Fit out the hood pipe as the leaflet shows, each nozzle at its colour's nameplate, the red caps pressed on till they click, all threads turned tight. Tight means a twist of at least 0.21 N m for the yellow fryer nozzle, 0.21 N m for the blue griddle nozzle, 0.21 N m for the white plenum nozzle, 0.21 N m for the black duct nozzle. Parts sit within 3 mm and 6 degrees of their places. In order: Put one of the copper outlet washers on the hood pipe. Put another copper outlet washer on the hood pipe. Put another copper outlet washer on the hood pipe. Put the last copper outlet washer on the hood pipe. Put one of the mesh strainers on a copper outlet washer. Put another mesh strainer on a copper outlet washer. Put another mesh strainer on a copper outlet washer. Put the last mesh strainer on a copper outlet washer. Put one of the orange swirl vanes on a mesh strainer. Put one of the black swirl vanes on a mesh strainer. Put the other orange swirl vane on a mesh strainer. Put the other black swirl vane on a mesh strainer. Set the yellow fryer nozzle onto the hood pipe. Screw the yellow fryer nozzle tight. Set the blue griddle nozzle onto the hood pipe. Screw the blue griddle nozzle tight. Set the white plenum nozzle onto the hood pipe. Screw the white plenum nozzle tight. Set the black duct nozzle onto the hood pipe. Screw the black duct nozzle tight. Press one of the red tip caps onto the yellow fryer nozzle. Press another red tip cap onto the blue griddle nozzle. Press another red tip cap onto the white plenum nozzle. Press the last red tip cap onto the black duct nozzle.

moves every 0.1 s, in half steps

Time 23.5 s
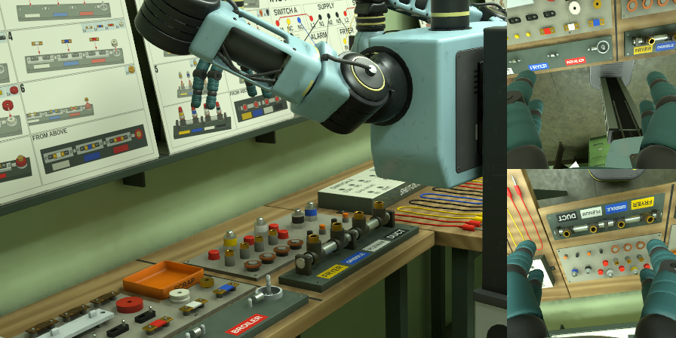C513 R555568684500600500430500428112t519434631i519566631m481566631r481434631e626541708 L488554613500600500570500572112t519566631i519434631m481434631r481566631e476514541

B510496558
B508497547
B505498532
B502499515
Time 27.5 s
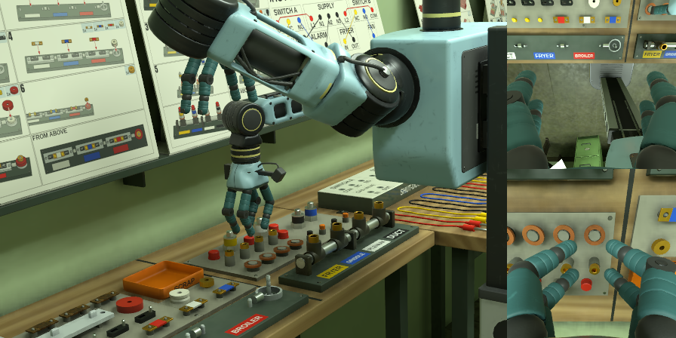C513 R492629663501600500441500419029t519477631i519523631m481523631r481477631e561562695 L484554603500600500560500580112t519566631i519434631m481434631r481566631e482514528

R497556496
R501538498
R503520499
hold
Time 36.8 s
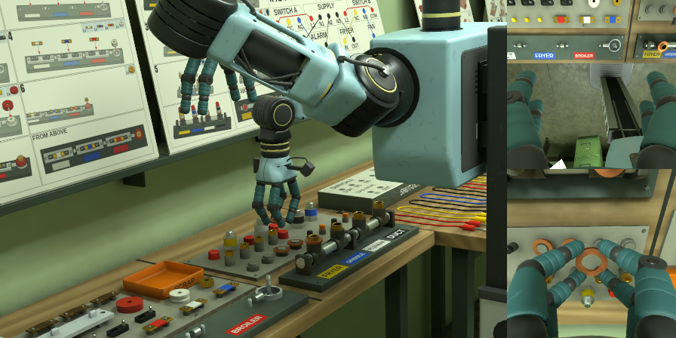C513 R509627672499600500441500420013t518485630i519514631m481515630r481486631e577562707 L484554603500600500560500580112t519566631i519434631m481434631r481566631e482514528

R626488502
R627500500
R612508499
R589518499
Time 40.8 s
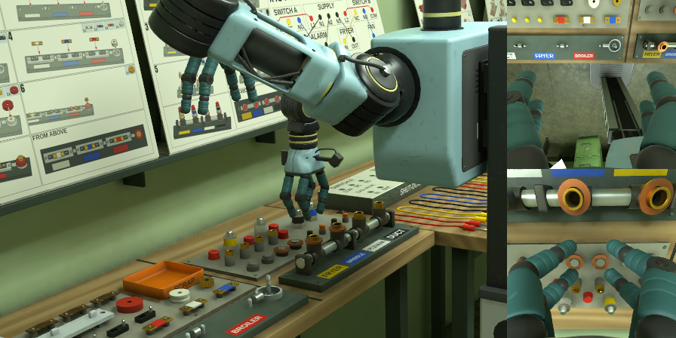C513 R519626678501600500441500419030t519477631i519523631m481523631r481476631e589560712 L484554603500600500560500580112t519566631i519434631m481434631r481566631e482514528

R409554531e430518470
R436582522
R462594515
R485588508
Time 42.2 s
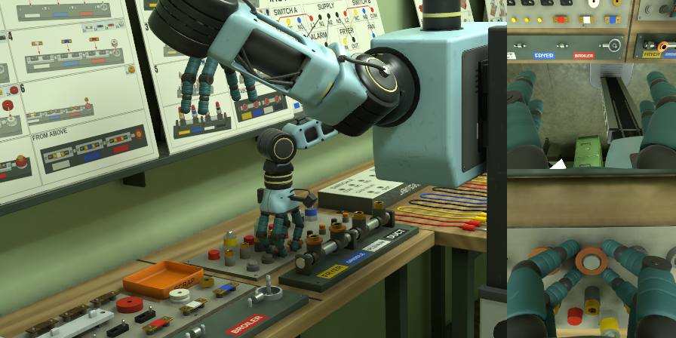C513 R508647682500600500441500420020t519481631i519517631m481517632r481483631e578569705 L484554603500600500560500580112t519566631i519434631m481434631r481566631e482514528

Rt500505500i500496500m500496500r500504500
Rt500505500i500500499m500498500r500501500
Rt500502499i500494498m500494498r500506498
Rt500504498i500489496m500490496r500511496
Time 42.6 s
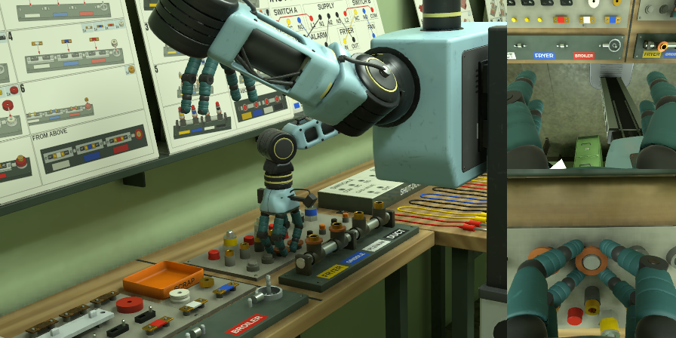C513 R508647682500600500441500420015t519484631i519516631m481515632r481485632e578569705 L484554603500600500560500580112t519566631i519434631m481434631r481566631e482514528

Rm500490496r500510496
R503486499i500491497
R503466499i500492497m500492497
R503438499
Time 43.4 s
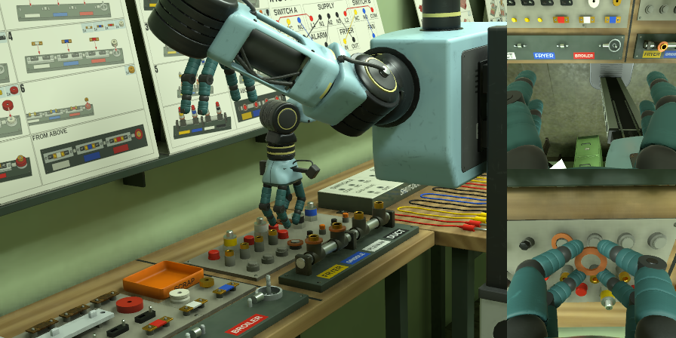C513 R511630683499600500441500420013t519484631i519514631m481513631r481486631e583562709 L484554603500600500560500580112t519566631i519434631m481434631r481566631e482514528

R606462521
R616482521
R621494521
R619500521
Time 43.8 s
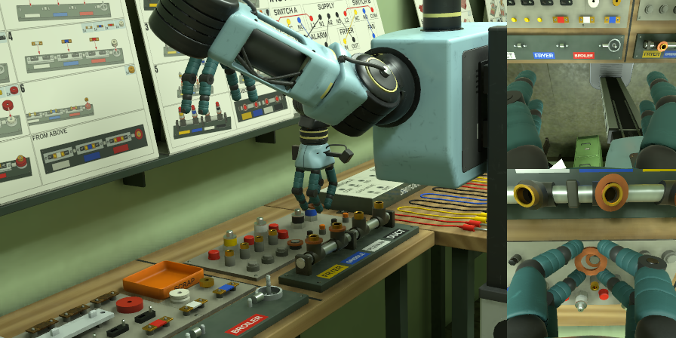C513 R530625687499600500441500419013t519484631i519514631m481513631r481486631e601558715 L484554603500600500560500580112t519566631i519434631m481434631r481566631e482514528

R615504521
R599510517
R578518514
R552518508
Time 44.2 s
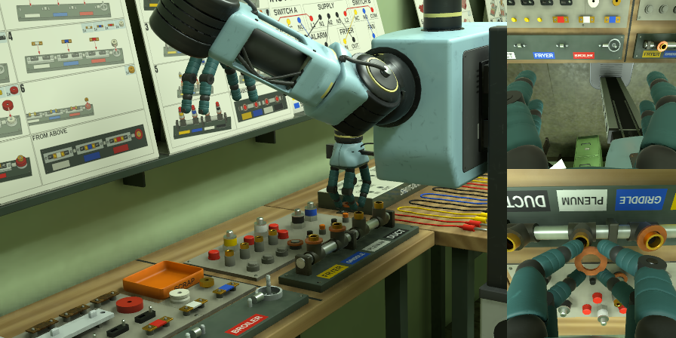C513 R547626690499600500441499420013t519484631i519514631m481513631r481486631e618556715 L485554603500600500560500580112t519566631i519434631m481434631r481566631e482514528

R527512504
hold
hold
hold
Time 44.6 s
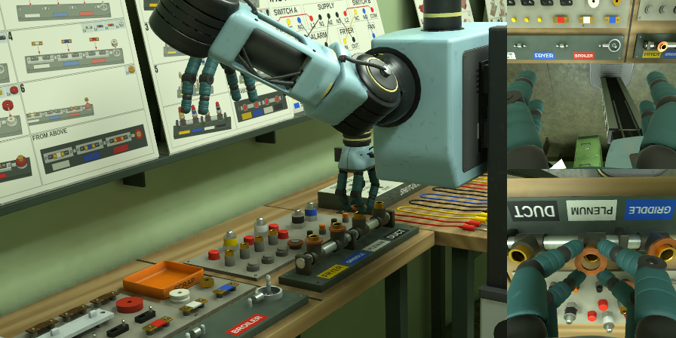C513 R550628691500600500441500420013t519484631i519514631m481513631r481486631e621556714 L484554603500600500560500580112t519566631i519434631m481434631r481566631e482514528

hold
R502500496
hold
R501502494
R500502496
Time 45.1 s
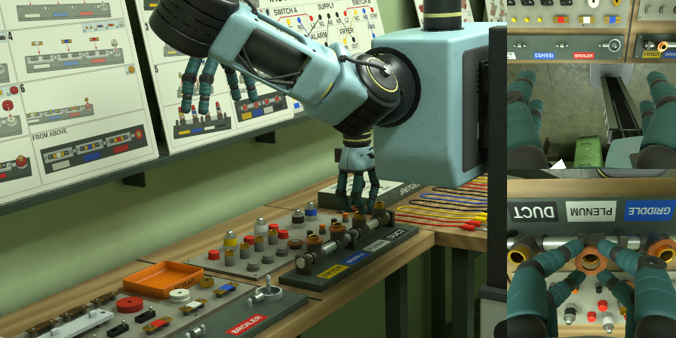C513 R550628690500600500441500420013t519484631i519514631m481513631r481486631e621556714 L484554603500600500560500580112t519566631i519434631m481434631r481566631e482514528

R501506498
R501508498
R503512499
R501512498
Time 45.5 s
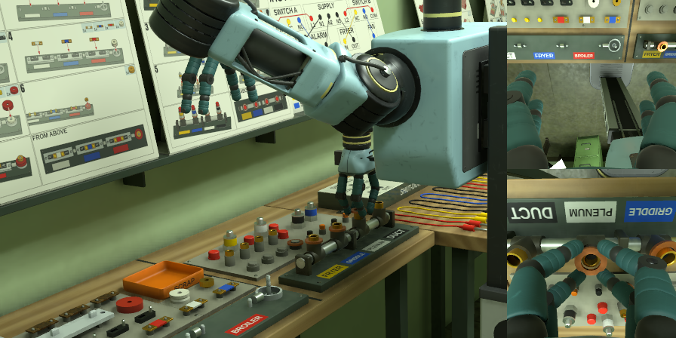C513 R550630690500600500441500420013t519484631i519514631m481513631r481486631e621557714 L484554603500600500560500580112t519566631i519434631m481434631r481566631e482514528

R501514498
R501514498
R503514499
R503512499
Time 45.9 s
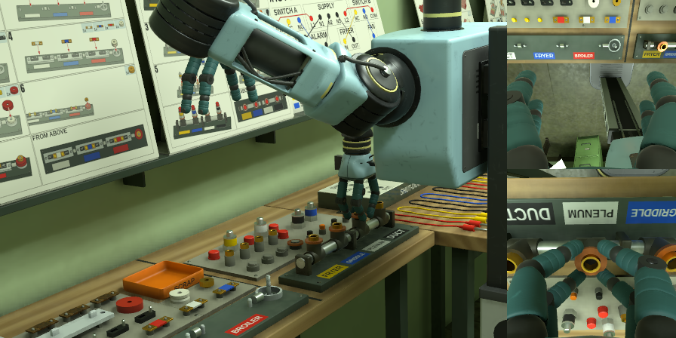C513 R550633690500600500441500420013t519484631i519514631m481513631r481486631e620558714 L484554603500600500560500580112t519566631i519434631m481434631r481566631e482514528

R503508499
R501504498
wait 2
Ri500494498m500494498r500507498
Rt500501499i500498499m500498499r500503499
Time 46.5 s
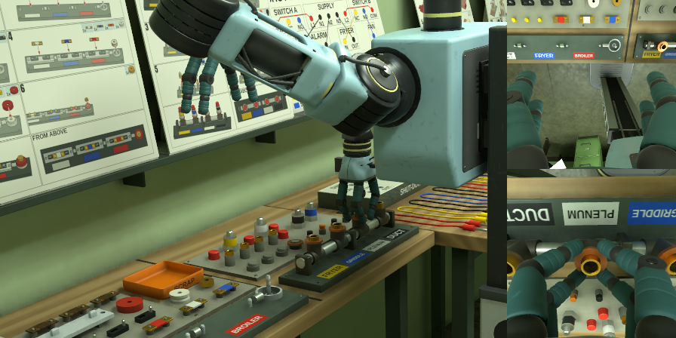C513 R550634690500600500441500420013t519484631i519514631m481513631r481486631e620558714 L484554603500600500560500580112t519566631i519434631m481434631r481566631e482514528

Rt500499500i500501500m500501500r500499500
Rt500497500i500503500m500503500r500497500
Rt500495500i500505500m500505500r500495500
R501496498t500492501i500508500m500509500r500492500
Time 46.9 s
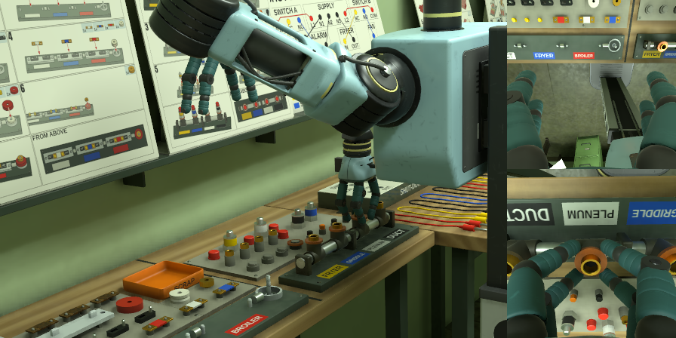C513 R550634690500600500441500420022t519480631i519518631m481518631r481482631e620558714 L484554603500600500560500580112t519566631i519434631m481434631r481566631e482514528

R496476498t500495500m500507500
R487454500t500498500i500504500
R454448504r500499500
R415458505e418492509
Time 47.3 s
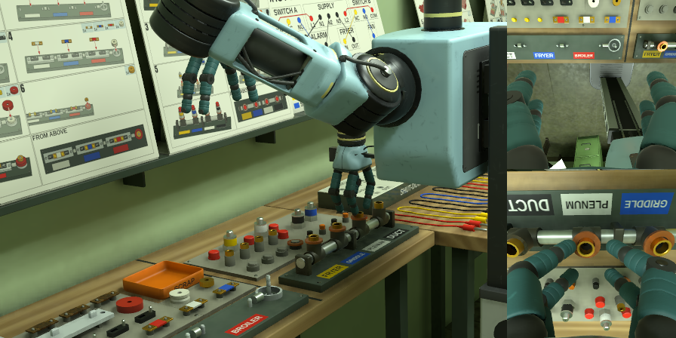C513 R546627691500600500441500420031t519476631i519523631m481523631r481476632e618557714 L485554603500600500560500580112t519566631i519434631m481434631r481566631e482514528

R387476507
R377494506
R381522506
R393548505
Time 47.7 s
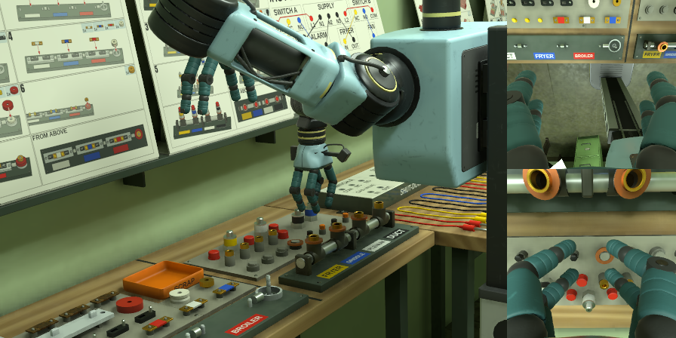C513 R525627692501600500441500420031t519476631i519523631m481523631r481477632e599558714 L484554603500600500560500580112t519566631i519434631m481434631r481566631e482514528

R420576503
R450594502
R477592502
R493578501
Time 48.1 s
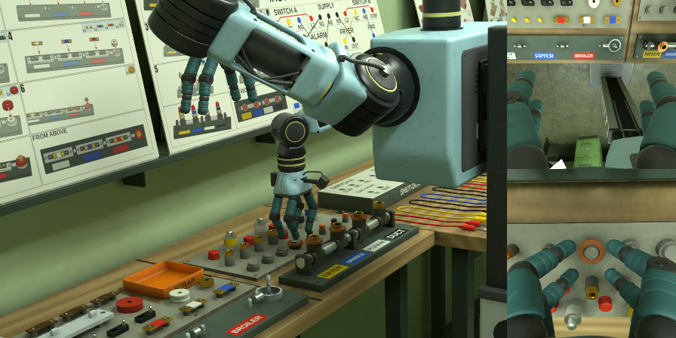C513 R516642693501600500441500420031t519476631i519523631m481523631r481477632e587565710 L484554603500600500560500580112t519566631i519434631m481434631r481566631e482514528

R502550501
hold
hold
hold
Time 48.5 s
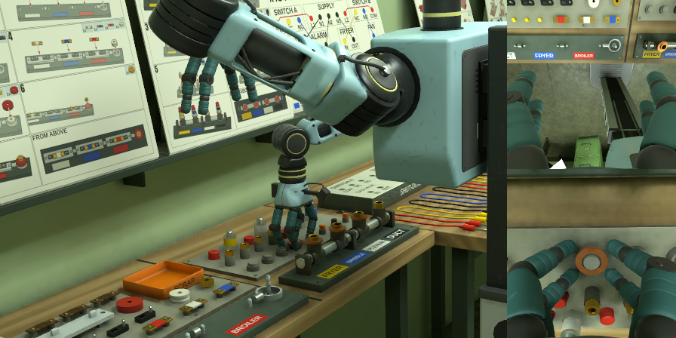C513 R516647693500600500441500419031t519476631i519523631m481523631r481477632e587568709 L484554603500600500560500580112t519566631i519434631m481434631r481566631e482514528

hold
Rt500506500i500494500m500494500r500506500
Rt500511500i500489500m500489500
Rt500507500i500495500m500495500r500506500
Rt500505500i500495500m500495500r500506500
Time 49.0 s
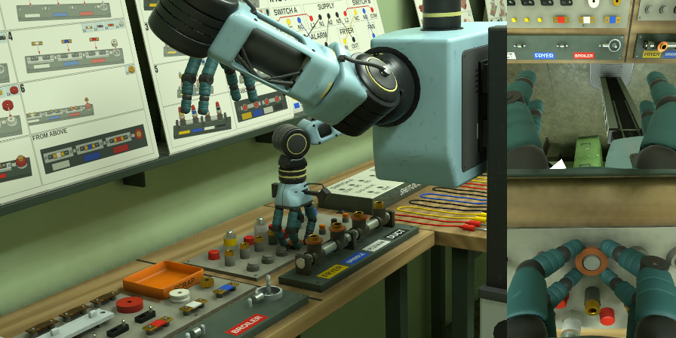C513 R516647693500600500441500420015t519485631i519516631m481516631r481482632e587568709 L484554603500600500560500580112t519566631i519434631m481434631r481566631e482514528

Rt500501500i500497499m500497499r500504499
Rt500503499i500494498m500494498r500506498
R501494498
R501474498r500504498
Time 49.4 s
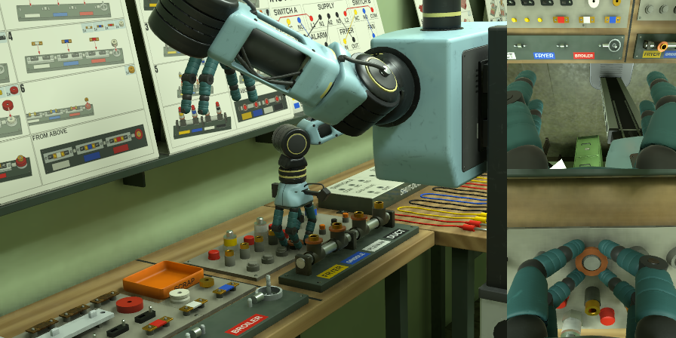C513 R516647693500600500441500420014t519485631i519515631m481515631r481485631e587568709 L484554603500600500560500580112t519566631i519434631m481434631r481566631e482514528

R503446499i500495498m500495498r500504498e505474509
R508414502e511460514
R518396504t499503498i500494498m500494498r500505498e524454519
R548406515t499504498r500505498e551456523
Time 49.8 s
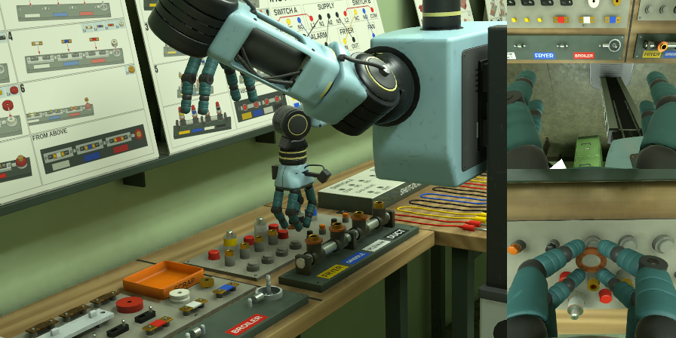C513 R517634693499600500441500420009t519487630i519512630m481513630r481487630e589562712 L484554603500600500560500580112t519566631i519434631m481434631r481566631e482514528

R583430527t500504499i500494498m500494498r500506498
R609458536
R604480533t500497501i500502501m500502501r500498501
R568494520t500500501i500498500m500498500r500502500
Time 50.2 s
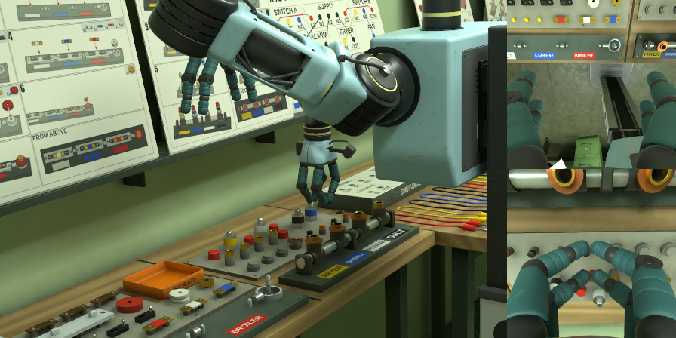C513 R532625698499600500441500420002t519490629i519508628m481508628r481491629e606557715 L484554603500600500560500580112t519566631i519434631m481434631r481566631e482514528

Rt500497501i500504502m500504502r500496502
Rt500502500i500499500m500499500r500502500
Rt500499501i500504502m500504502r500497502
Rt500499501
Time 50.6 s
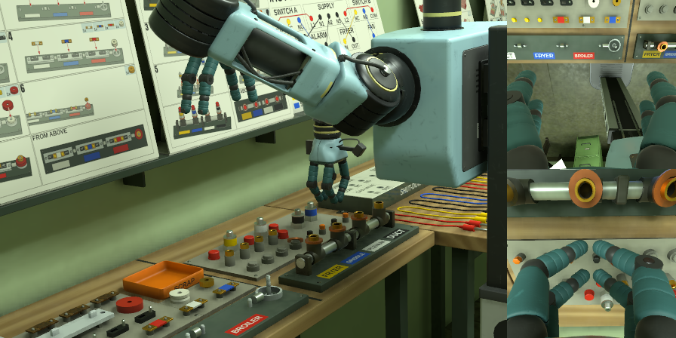C513 R536625699499600500441500420004t519489630i519509630m481509629r481490630e609556715 L484554603500600500560500580112t519566631i519434631m481434631r481566631e482514528

R503498499
R501498498500502500500t500491500i500510501m500510501r500490501
R495500496497510501500t500483500i500518500m500518500r500482500
R488500492496518500500
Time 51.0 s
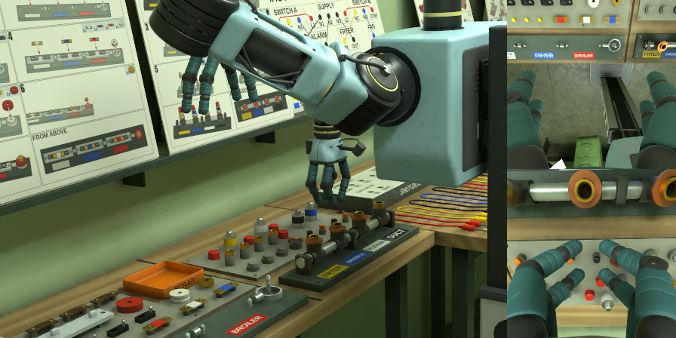C513 R535625699500600500439500421023t519480631i519519631m481519631r481481631e609556715 L484554603500600500560500580112t519566631i519434631m481434631r481566631e482514528

R480502490494528499500m500510500
R475502488492534498500r500496500
R470502488492540498500
R470500488492540498500
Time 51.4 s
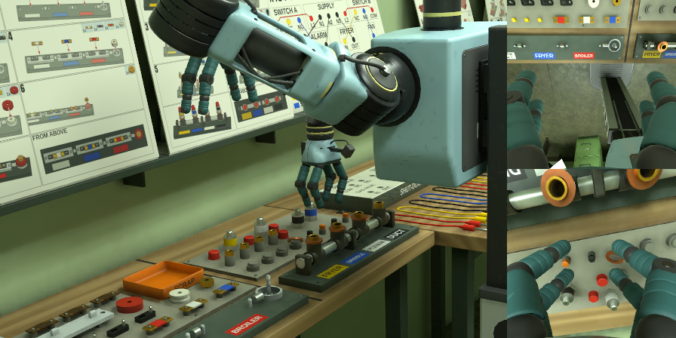C513 R532626698500600496427497431042t519471631i519529631m481529631r481471631e605558715 L484554603500600500560500580112t519566631i519434631m481434631r481566631e482514528

R470500488493542496500
R470500488491542496500
R470502488491542496500
R472504489491540496500
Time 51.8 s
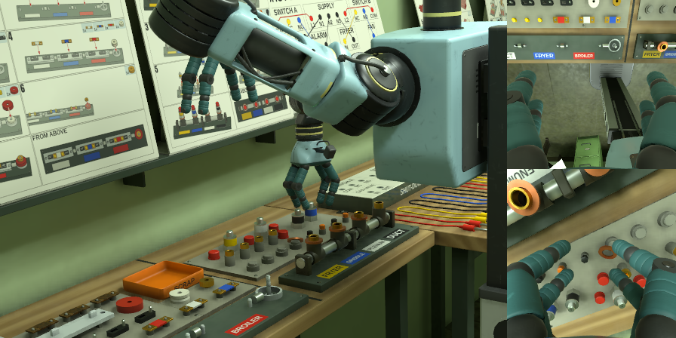C513 R526626696501599490411497455042t519471631i519529631m481529631r481471631e600559714 L484554603500600500560500580112t519566631i519434631m481434631r481566631e482514528

R474504489491540496500
R476506490493540496500
R477506493492542494500
R477514493492538494500e472506493
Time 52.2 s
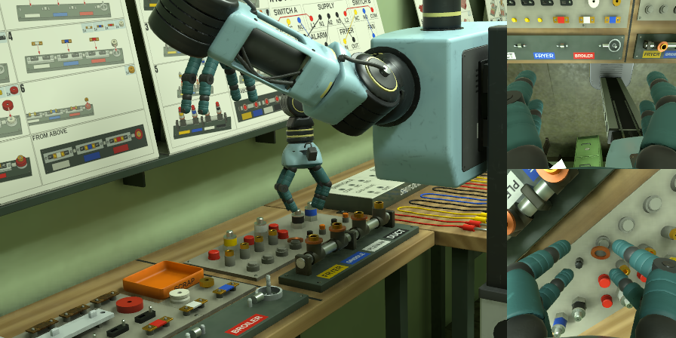C513 R521627694501599484402498478042t519471631i519529631m481529631r481471631e595561713 L484554603500600500560500580112t519566631i519434631m481434631r481566631e482514528

R475532492494530495500
R476550490496520498500
R484558492
R493554496
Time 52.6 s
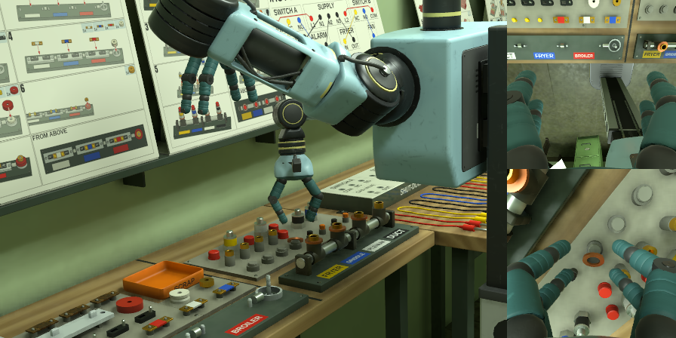C513 R517634693502598481400500493042t519471631i519529631m481529631r481471631e590564711 L484554603500600500560500580112t519566631i519434631m481434631r481566631e482514528

R501534498
hold
hold
hold
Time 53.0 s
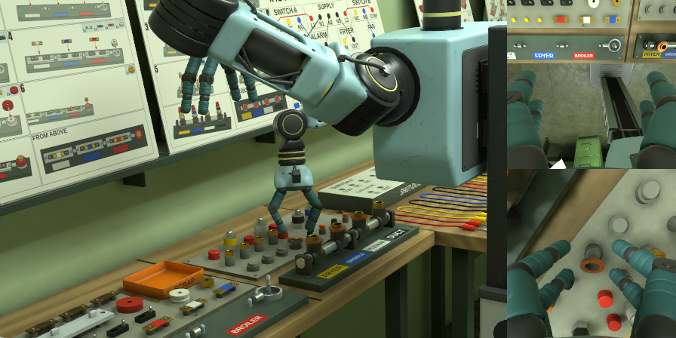C513 R516639693501598481400500493042t519471631i519529631m481529631r481471631e590566711 L484554603500600500560500580112t519566631i519434631m481434631r481566631e482514528

R501508498501502507500
R501516498500502513500
R503524499500502513500
R502526501
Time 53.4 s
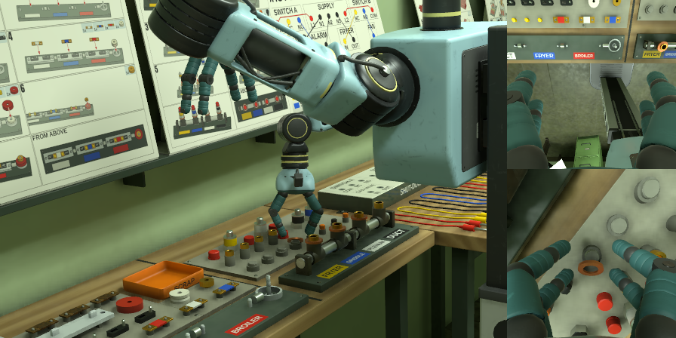C513 R516641692496598481400494494042t519471631i519529631m481529631r481471631e592567711 L484554603500600500560500580112t519566631i519434631m481434631r481566631e482514528

R503524499
R501520498
R501514498
R503508499
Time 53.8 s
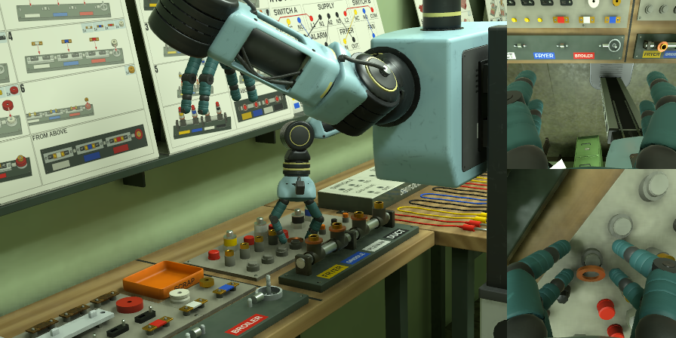C513 R516645692494598481400493494042t519471631i519529631m481529631r481471631e592569711 L484554603500600500560500580112t519566631i519434631m481434631r481566631e482514528

R503504499
hold
hold
hold
Rt500505500i500495500m500495500r500505500
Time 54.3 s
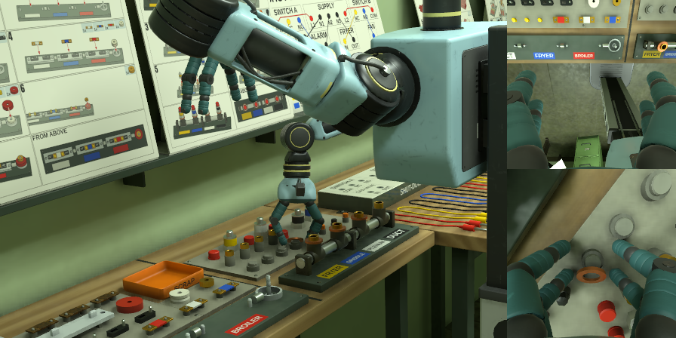C513 R516646692494598481400493494042t519471631i519529631m481529631r481471631e592569711 L484554603500600500560500580112t519566631i519434631m481434631r481566631e482514528

hold
Rt500505500m500495500r500505500
Rt500505500i500495500m500495500r500505500
Rt500501499i500498499m500497499r500503499
Rt500504499i500494499m500492498r500507498
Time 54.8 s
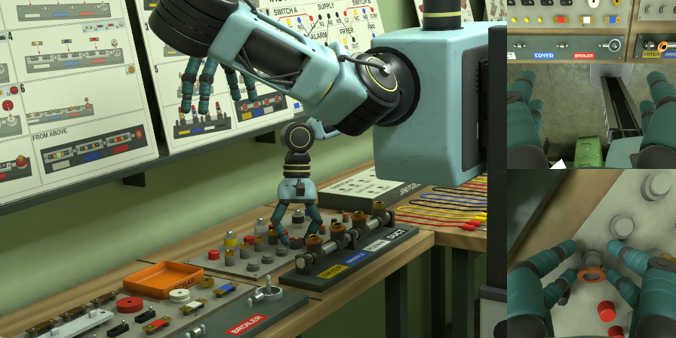C513 R516646692494598481400493494029t519478631i519523631m481524631r481476631e592569711 L484554603500600500560500580112t519566631i519434631m481434631r481566631e482514528

Rt500504498i500492498m500490497r500510497
Rt500504499
hold
hold
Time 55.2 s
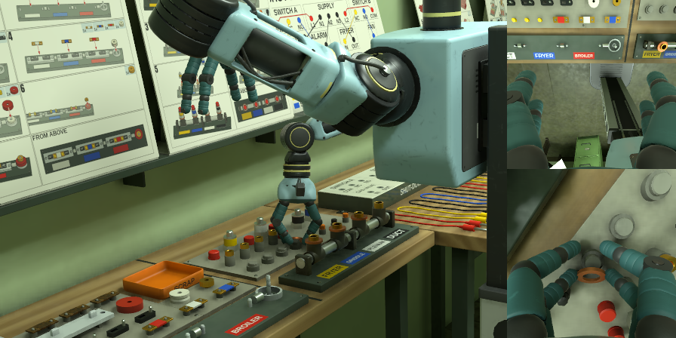C513 R516646692494598481400493494018t519482629i519516629m481523631r481476631e592569711 L484554603500600500560500580112t519566631i519434631m481434631r481566631e482514528

hold
hold
R500474500501500494500
R500446500502500487500
R500412500502498487500e481462506
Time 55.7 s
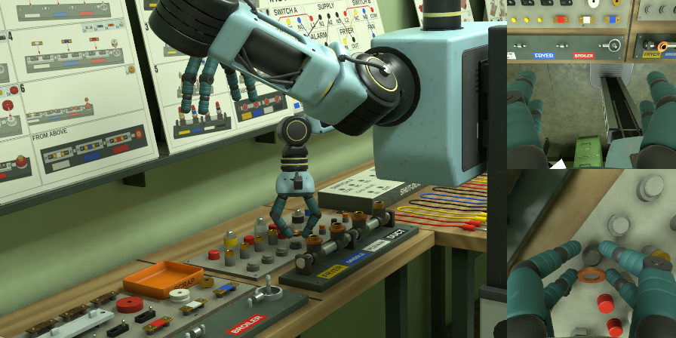C513 R516640693498598482400497494017t519482629i519515629m481523631r481476631e591568711 L484554603500600500560500580112t519566631i519434631m481434631r481566631e482514528

R503392499500500491500e495454511
R521388503501502494500e519452516
R539400506504504495500e534458517
R549430509511514492500e531466513
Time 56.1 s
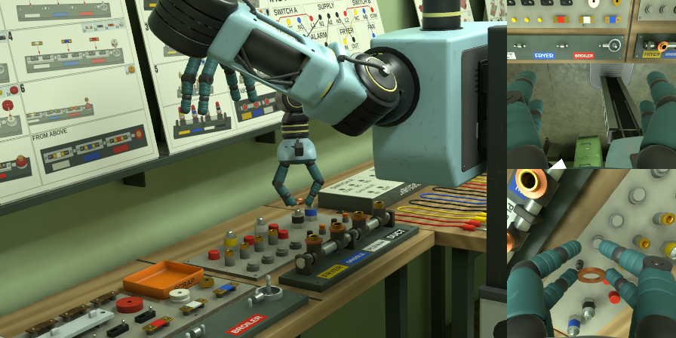C513 R519624693501599483400500495017t519482629i519515629m481523631r481476631e594560713 L484554603500600500560500580112t519566631i519434631m481434631r481566631e482514528

R549460509520522487500
R551484509523530485500
R557496510528532485500
R565502514528534485500
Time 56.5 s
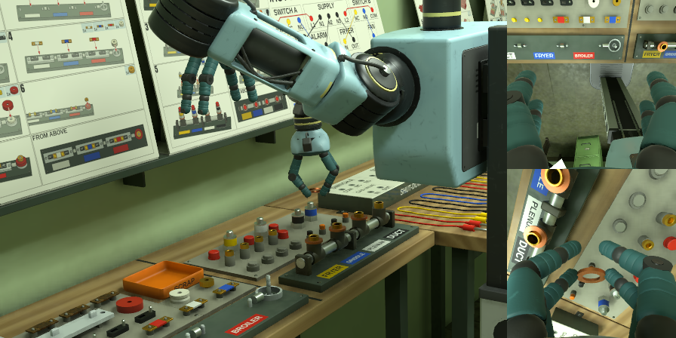C513 R528620695507600495401507511017t519482629i519515629m481523631r481476631e599556715 L484554603500600500560500580112t519566631i519434631m481434631r481566631e482514528

R571502515529532487500
R574504516529532490500
R576504517531532491500
R573506518531532491500
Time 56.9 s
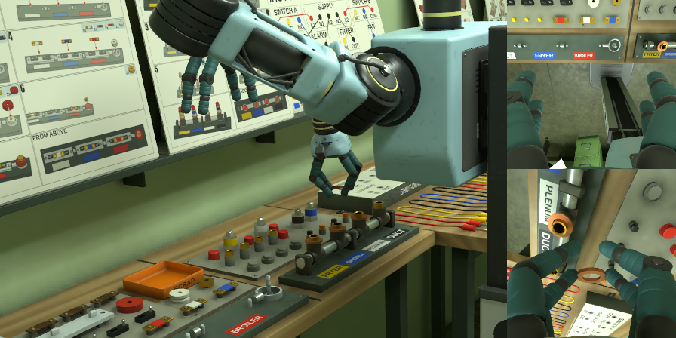C513 R542620699514598513406509534017t519482629i519515629m481523631r481476631e605555715 L484554603500600500560500580112t519566631i519434631m481434631r481566631e482514528

R570506516530532493500
R560508514531532495500
R554510513531532495500
R552516512529528496500
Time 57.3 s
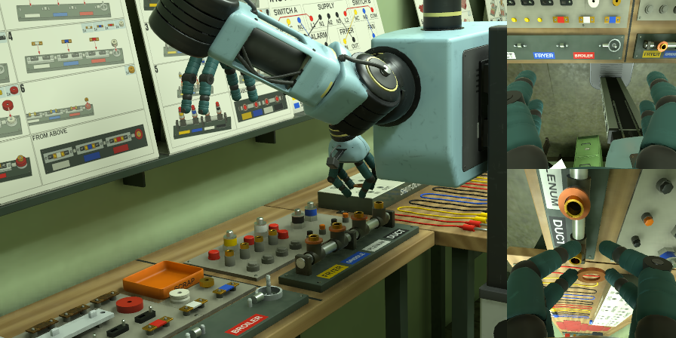C513 R551622702520595525414505551017t519482629i519515629m481523631r481476631e610556715 L484554603500600500560500580112t519566631i519434631m481434631r481566631e482514528

R552524512523522498500
R546534511514512498500
R536542509
R522532504
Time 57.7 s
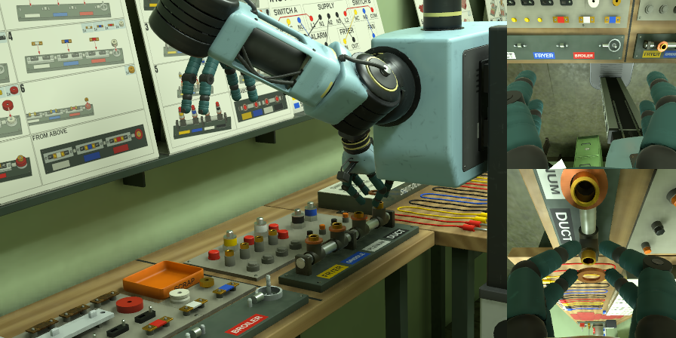C513 R560628704524591533419500559017t519482629i519515629m481523631r481476631e614557715 L484554603500600500560500580112t519566631i519434631m481434631r481566631e482514528

R511516501
hold
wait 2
R501500498
R501504498
